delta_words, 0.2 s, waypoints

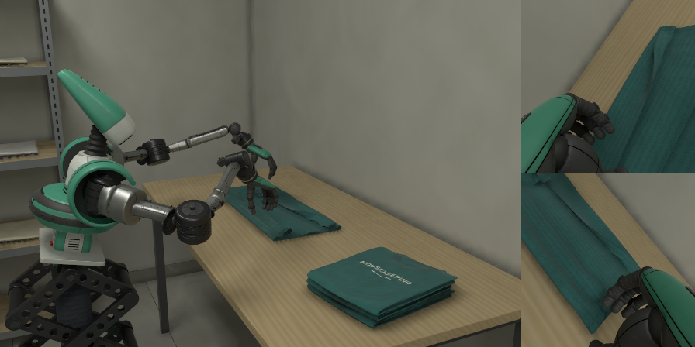R -13 587 1733, 2 100 2, 71 -3 70, 42, tips 15 18 124, 21 75 125, 4 75 125, -13 76 122, -28 78 109. L -1 569 2092, 4 100 -1, -99 4 13, 42, tips 15 -18 125, 21 -75 126, 4 -76 126, -12 -75 122, -28 -78 109. Base. Camera 707, 0 26 97, 100 2 0

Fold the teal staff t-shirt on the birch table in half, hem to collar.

R right 0 tipaway 0 open 1t500499500m500500500r500499500l500500500 L right 0 close 1t500500500i500500500m500499500r500500500 B501499500
